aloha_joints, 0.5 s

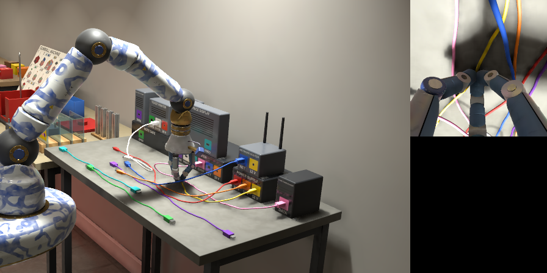R joints 14 31 7 97 -1 52 -164, 543 -67 28, 3 4 -100, -92 39 -1, 0, tips 0 -11 147, 5 1 148, -5 1 148. Torso joints 414. Base. Camera -424 -1419 653, 59 75 -28, 80 -60 6
[0.251, 0.537, 0.123, 1.686, -0.025, 0.901, -2.870, 0.00, 0.000, -0.011, 0.147, 0.005, 0.001, 0.148, -0.005, 0.001, 0.148, 0.414, 0.000, 0.000, 0.000]

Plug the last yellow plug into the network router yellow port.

[0.234, 0.540, 0.129, 1.680, -0.030, 0.905, -2.860, 0.19, 0.000, 0.011, 0.134, -0.024, -0.013, 0.125, 0.024, -0.014, 0.126, 0.414, 0.000, 0.000, 0.000]
